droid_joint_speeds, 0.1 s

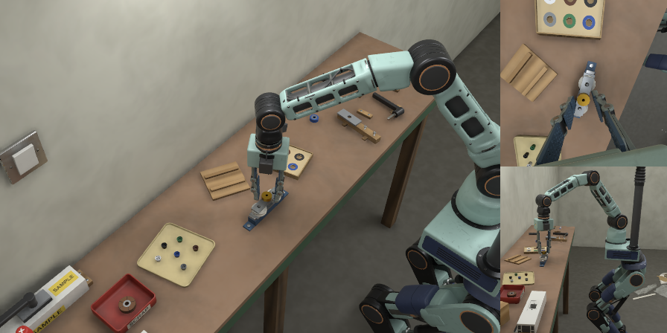R joints -33 34 13 81 -8 66 -78, 449 370 72, 1 0 -100, -82 -57 0, 39. Torso joints 258. Base. Camera -171 1079 1186, 47 -49 -73, -72 -69 0

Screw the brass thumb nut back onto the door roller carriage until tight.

[0.35, 0.04, 0.51, 0.04, -0.31, 0.00, -2.06, 0.72, 0.000, 0.000, 0.000, 0.00]
